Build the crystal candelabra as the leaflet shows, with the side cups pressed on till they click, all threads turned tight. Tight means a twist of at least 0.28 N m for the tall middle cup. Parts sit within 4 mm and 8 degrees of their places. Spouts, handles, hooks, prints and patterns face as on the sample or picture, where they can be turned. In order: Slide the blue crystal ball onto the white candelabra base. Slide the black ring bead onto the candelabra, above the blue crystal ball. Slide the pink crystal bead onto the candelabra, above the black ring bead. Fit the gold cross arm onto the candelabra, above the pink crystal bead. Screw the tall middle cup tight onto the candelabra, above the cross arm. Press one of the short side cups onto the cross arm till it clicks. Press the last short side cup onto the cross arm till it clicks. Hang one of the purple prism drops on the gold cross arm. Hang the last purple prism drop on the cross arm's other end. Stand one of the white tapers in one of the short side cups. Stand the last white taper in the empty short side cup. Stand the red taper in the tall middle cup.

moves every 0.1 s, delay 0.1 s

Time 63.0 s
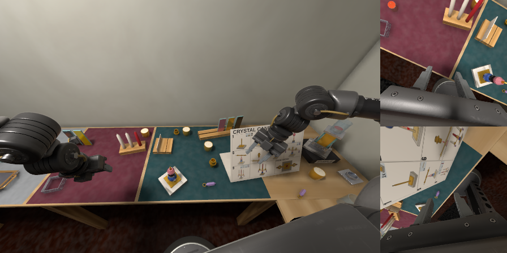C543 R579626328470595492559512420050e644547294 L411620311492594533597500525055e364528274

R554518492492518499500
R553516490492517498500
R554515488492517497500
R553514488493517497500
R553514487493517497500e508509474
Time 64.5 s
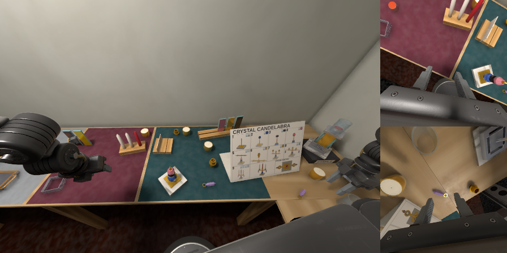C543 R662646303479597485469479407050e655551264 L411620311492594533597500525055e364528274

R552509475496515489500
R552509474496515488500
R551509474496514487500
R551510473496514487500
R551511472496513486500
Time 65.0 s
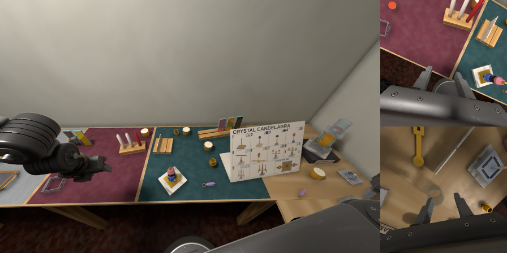C543 R693651287496598481438482424050e654552266 L411620311492594533597500525055e364528274

R550512471496513485500
R549514471497512485500
R546514472497511485500
R539512476497509487500
R529509482498506490500
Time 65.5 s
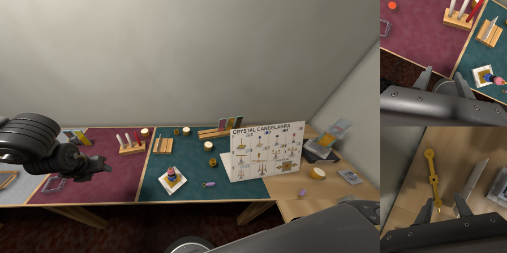C543 R718657271515595474420496440050e653560272 L411620311492594533597500525055e364528274

R515506491499503494500
hold
hold
hold
hold
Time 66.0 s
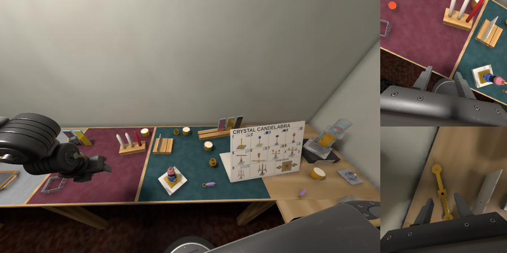C543 R722659269520594472418500442050e653562273 L411620311492594533597500525055e365528274

hold
R500501501
hold
hold
hold
R505511498500499499500
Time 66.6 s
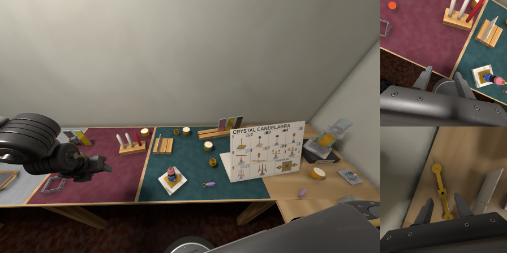C543 R722659269520594472418500442050e653562273 L411620311492594533597500525055e365528274

R509523497
R507530496500499500500
R505530496500499501500
R503525495
R501518495
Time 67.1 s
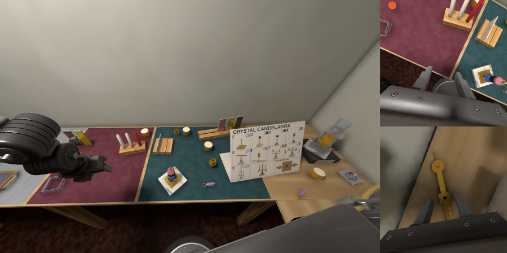C543 R725673267520594472419500441050e649579274 L411620311492594533597500525055e364528274

R501509498
hold
hold
hold
hold
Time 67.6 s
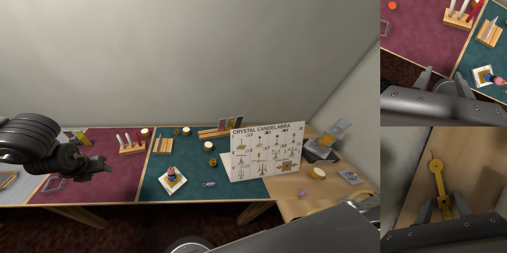C543 R726675267520594473419500441050e649583271 L411620311492594533597500525055e364528274

hold
R500499499
hold
hold
R499499500
hold
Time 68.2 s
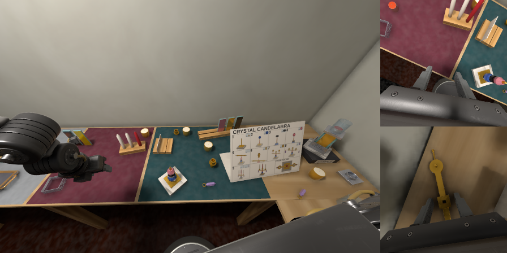C543 R726675267520594473419500441050e649582272 L411620311492594533597500525055e364528274

hold
R500500500500500500493
hold
hold
hold
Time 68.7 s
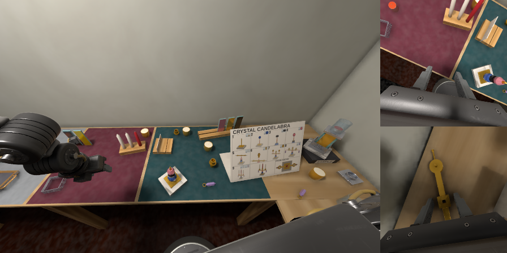C543 R726675267520594473419500441043e649582272 L411620311492594533597500525055e364528274

R500500500500500500493
hold
R500500499500500500493
hold
R500500500500500500493
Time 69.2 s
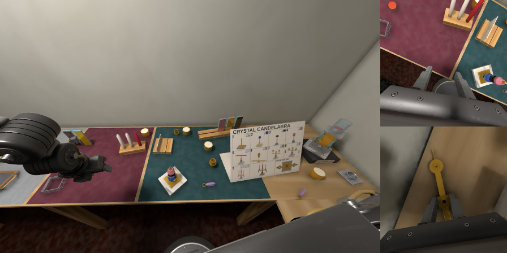C543 R726675267520594473419500441028e649583272 L411620311492594533597500525055e364528274

hold
hold
hold
R499500500500500500493
R499500500500500500504
hold
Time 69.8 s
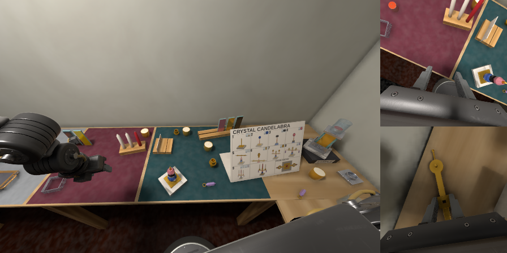C543 R726675267520594473419500441028e649582272 L411620311492594533597500525055e365528274

hold
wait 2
R500486501
R500474503500499500500
R496468506499496501500
R490472510498494502500
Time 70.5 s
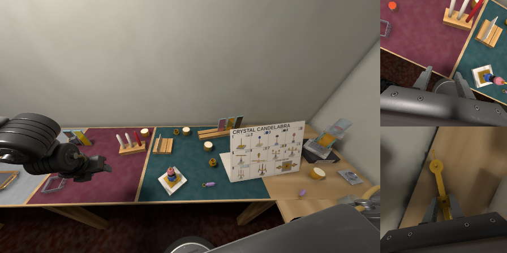C543 R725665269521594473422499438028e651570275 L411620311492594533597500525055e365528274

R485471515498491504500
R478470521497487506500
R473470524497484508500e505479488
R470471523496482508500e505476486
R469473520496481508500e504476485
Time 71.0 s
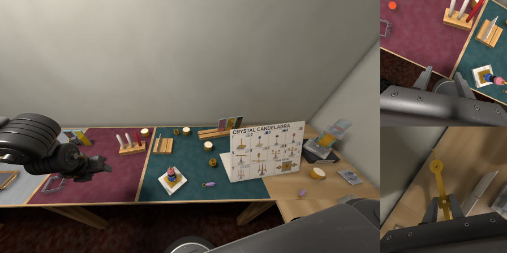C543 R712651279518595473442488419028e653557270 L411621311491594533597500525055e364528274

R469476518497481508500
R469480516498482507500
R469483514498482507500
R469487511498482507500
R467489509498482507500e499481491
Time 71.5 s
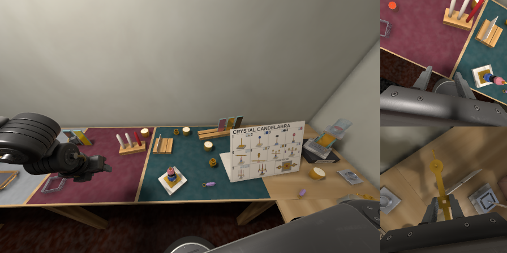C543 R697642286515595474471478407028e655547261 L411620311492594533597500525055e364528274

R466491507498482508500e498479496
R465492505498481508500e498480497
R466494505499482507500e498483496
R466496504499482507500e497483500
R466497503498482507500
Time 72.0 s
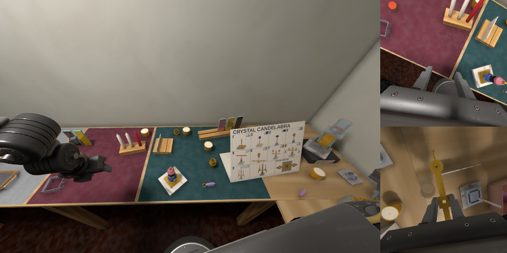C543 R677638289511596475511473404028e653537259 L411620311492594533597500525055e364528274

R466498503498482507500
R465499503499482507500
R465500502499482508500
R469500501499484507500
R483500500499491504500
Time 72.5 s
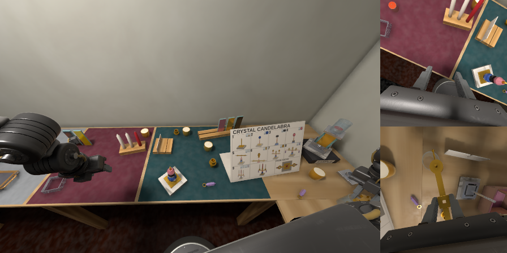C543 R661638290507597475542475413028e653534259 L411620311492594533597500525055e365528274

R495500500
hold
R500500500500500500500
R495500500500498501500
R482501501500491503500
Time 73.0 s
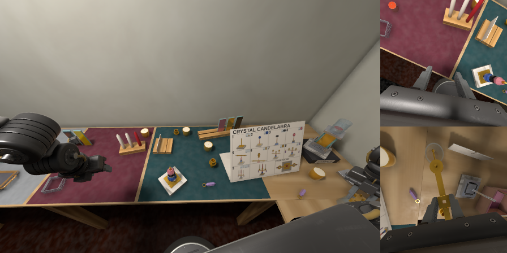C543 R659638290506597475545475414028e653534259 L411620311492594533597500525055e364528274

R470501502499484505500
R466502503499482506500
R466502503499482507500
R465503503499481507500
R466503503500481507500e499505510
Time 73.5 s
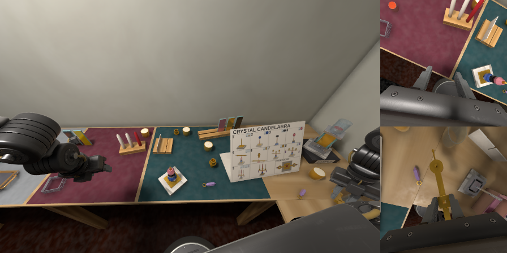C543 R640640291504597475575481437028e653536262 L411620311492594533597500525055e364528274

R466504503500482507500e499506512
R465503503499482507500
R464503504500481507500
R466504505500482507500
R466504505500482507500
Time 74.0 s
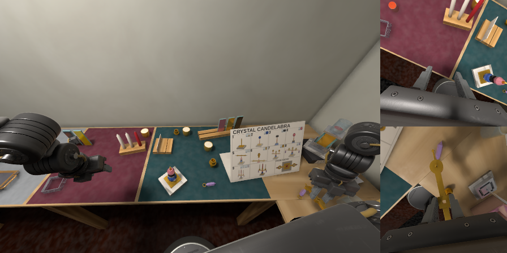C543 R622642293500597476594492466028e653542268 L411621311492594533597500525055e365528274

R465504505500481507500
R465503506500481507500
R466503506500482506500
R470503506501484506500
R474502505501486505500
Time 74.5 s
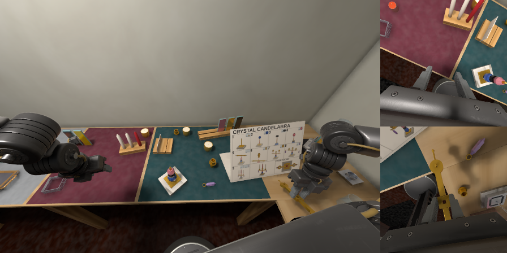C543 R605644297497597476600503498028e651555278 L411621311492594533597500525055e365528274

R477502504500488505500
R480501504500490504500e495514515
R483501504500491503500e495507515
R485500504501492503500e495501515
R483500504501491503500e494502515
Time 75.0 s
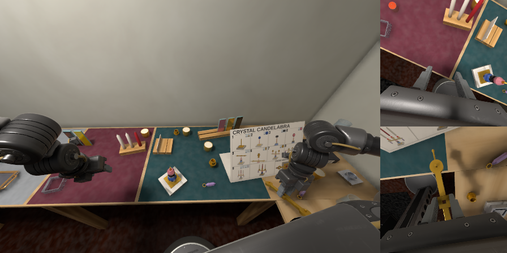C543 R596645298495597476598509515028e648562286 L411621311492594533597500525055e364529274

R477500506501487504500e490507521
R469501507501484506500e485510528
R465502508501482507500e482509531
R464501509502481507500e479506533
R464500510502481507500e477501534
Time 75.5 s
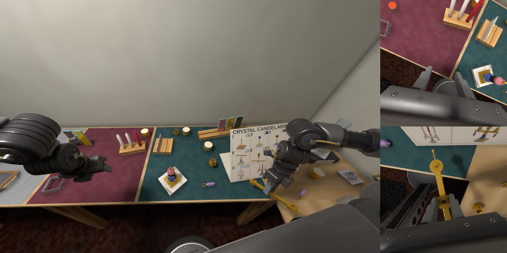C543 R580645302492597476588518543028e640565300 L411621311492594533597500525055e365528274

R464499510502482507500e476497533
R465499510502482507500e475494532
R465499509502482506500e474493531
R464498510502482506500e470490532
R464498510502482507500e471492528
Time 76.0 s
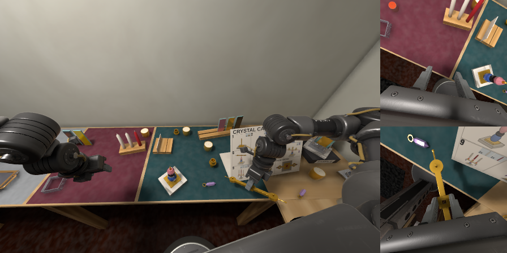C543 R559645308488597477563525573028e626562318 L411620311492594533597500525055e365528274

R464497510502481507500
R464497510503481507500
R463496510503482507500
R462496510503482506500
R462495510503482506500
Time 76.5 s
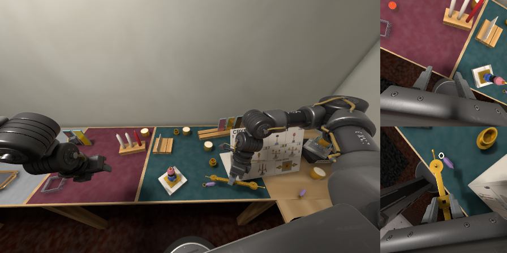C543 R539643314485596477531527591028e610562330 L411620311492594533597500525055e364528274

R462495510503482507500
R462494510504482507500
R462494509504481506500e466495515
R461493509504481506500e464494514
R460492509504482507500e466495512
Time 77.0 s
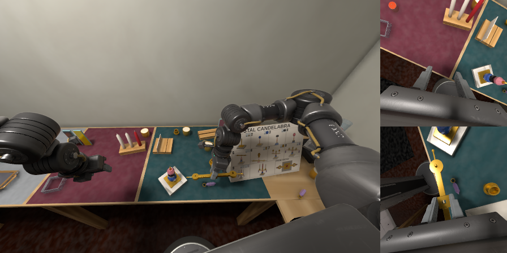C543 R518641319482596477495522597028e591561339 L411621311492594533597500525055e365529274

R460492508504482507500
R460492507504482507500
R459490508504482506500
R459490507504482506500
R458490506504482507500
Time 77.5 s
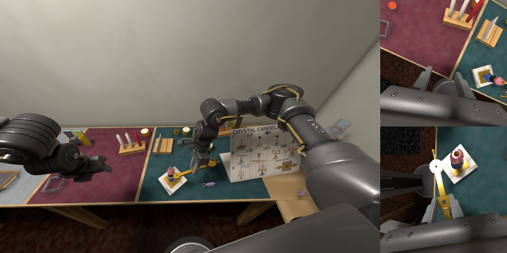C543 R499636322479595477464514592028e573558343 L411621311492594533597500525055e365528274

R457490506505482507500
R456489506505482507500
R458490505505483506500
R467497503504487505500
R479505502502491503500
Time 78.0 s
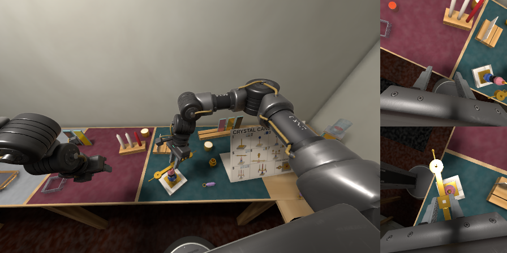C543 R477632325475594477436502577028e554555343 L411621311492594533597500525055e365528274

R490506501501496502500
hold
R501500500
R501499500500500500500
hold
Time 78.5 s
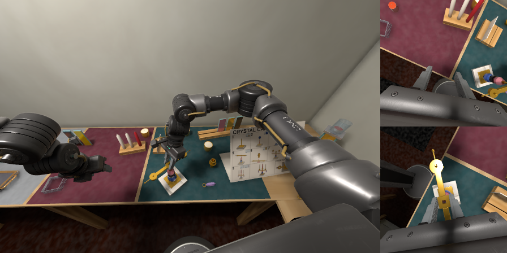C543 R474634326475594477433500574028e552556343 L411621311492594533597500525055e364528274

R500501500
R500506500
R500510499
R500510499
R500508500
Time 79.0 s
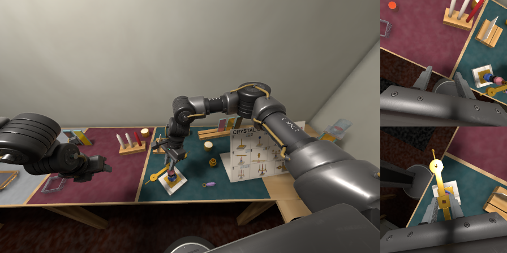C543 R474638325475594477433500575028e551559343 L411621311492594533597500525055e365528274

R500505500
hold
hold
hold
R501503500
R500507500
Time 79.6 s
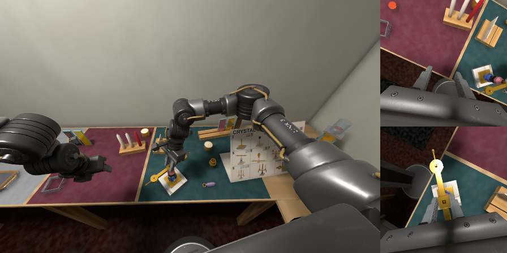C543 R474639325475594477433500574028e551560343 L411621311492594533597500525055e365528274

R500509500
R500508500
hold
hold
hold
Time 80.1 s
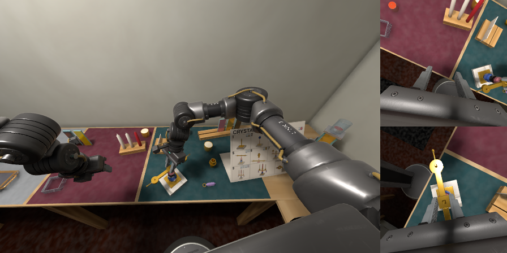C543 R474642325475594477433500575028e551562343 L411621311492594533597500525055e365528274

R500500499501500500518
hold
hold
hold
hold
hold
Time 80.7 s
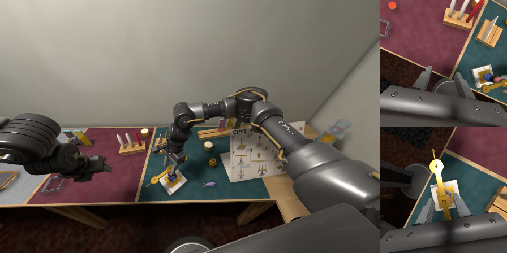C543 R474642325475594478433499575046e551562343 L411621311492594533597500525055e365528274

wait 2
R501487501500500500508
R505474503500500499500
R517474507501503498500
R531484511502506496500e525481503
R543495516503508494500
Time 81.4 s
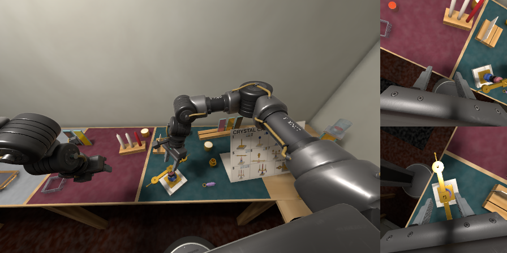C543 R479634327476595480436500576054e557554344 L411621311492594533597500525055e365528274

R551503519503510493500
R554508520504512492500
R554511520504512491500e532492497
R552515520504512491500e529489497
R550517521505512492500e527494496
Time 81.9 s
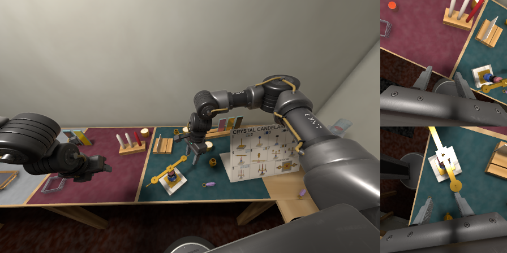C543 R506636338487599490452502588054e575550342 L411620311492594533597500525055e364528274

R548520521505511492500
R546523520504510492500
R538521518503509493500
R528516514503507495500
R514508507
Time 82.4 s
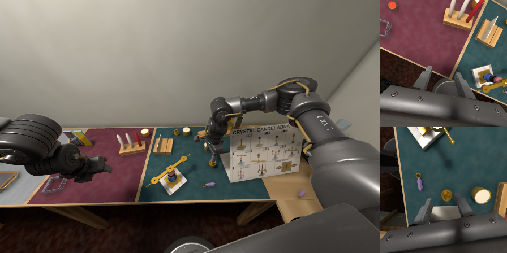C543 R530649348499600499471501596054e585555340 L411621311492594533597500525055e364529274

R504502502501501499500
hold
hold
R500512500
R501524500
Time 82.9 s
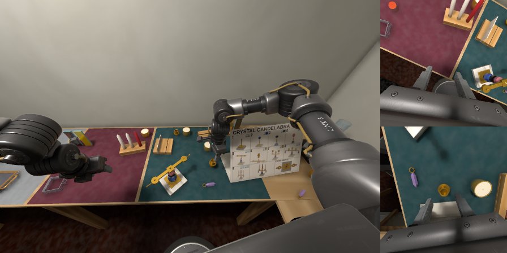C543 R531651349500600500472500596054e585556341 L411621311492594533597500525055e365529274

R502531500
R501529500
R500524500
R500517500
R500509500
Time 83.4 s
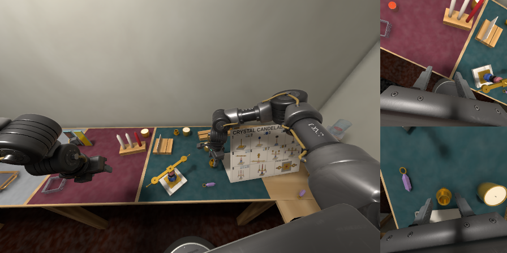C543 R532664349500600500472501596054e584565340 L411621311492594533597500525055e365529274

hold
hold
hold
R500499500500500500495
hold
hold
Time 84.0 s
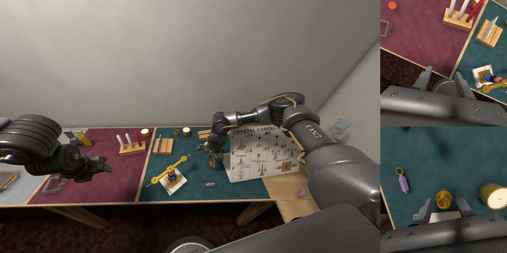C543 R532666349500600500472500596049e584566340 L411621311492594533597500525055e365529274

R500500499500500500495
hold
R500500500500500500495
hold
R500500500500500500495
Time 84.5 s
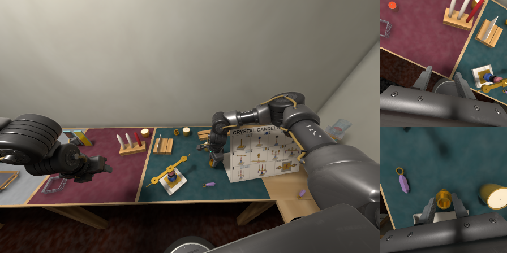C543 R532666349500600500472500596034e584566340 L411621311492594533597500525055e365529274

hold
R500500500500500500495
hold
R500500500500500500495
hold
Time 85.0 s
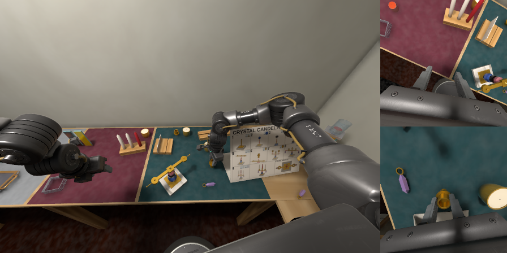C543 R532666349500600500472500596028e584566340 L411621311492594533597500525055e365529274

R500500500500500500495
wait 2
R500487499 L508502501504507499500
R497474498 L515505502507513497500
R489467493500499500500 L518506501508516496500
R479467487500498499500 L519506501508517495500
R470467481500496499500e473474506 L519506501509517495500
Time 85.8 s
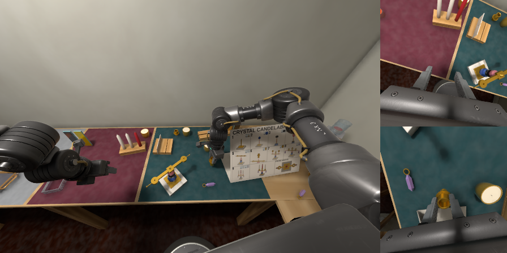C543 R527654346500600500470500596028e581559341 L418624312505590543600493502055e359537271

R464466478500496499500e465464506 L518507502509517495500
R462466476500496499500e459466503 L519506501509517495500
R462466475499496499500e458466500 L520505500509517495500
R460467476499495500500e458465497 L521505500508518496500
R457469480500495500500e457469495 L521505501509518496500
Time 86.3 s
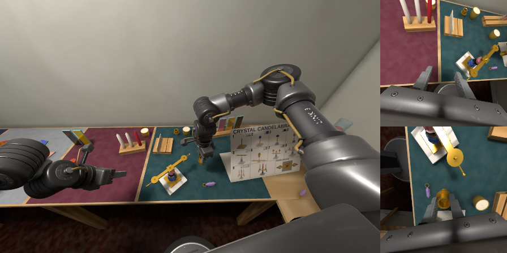C543 R510636335502600500464501593028e561539342 L428626312525582551596488473055e352551262

R454474483500495500500e455479493 L520506500509517495500
R450477486500495501500e455484491 L519506500509517495500
R449482490500495501500 L519506500508517495500
R451488492500496501500 L521505499508517495500
R463499495500497501500 L521505499509517495500
